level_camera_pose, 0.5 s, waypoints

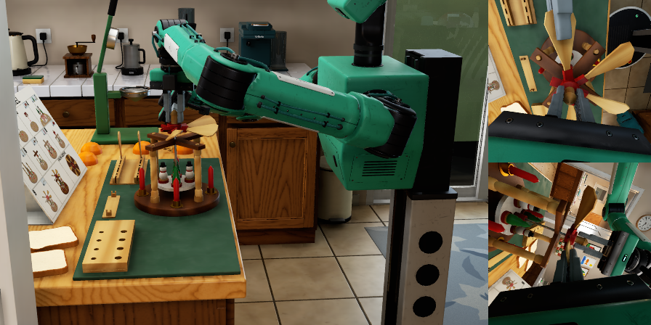R -185 417 1709, 7 9 -99, 51 -86 -4, 2. L -173 397 1615, 0 100 -2, 98 0 -18, 20. Base. Camera 632, 0 30 95, 100 -1 0
R454604677507509401551414496002 L457599654500600498598500482020 B500500500

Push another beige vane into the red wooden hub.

R454604676507508401551414497019 L457599654500600498598500482010
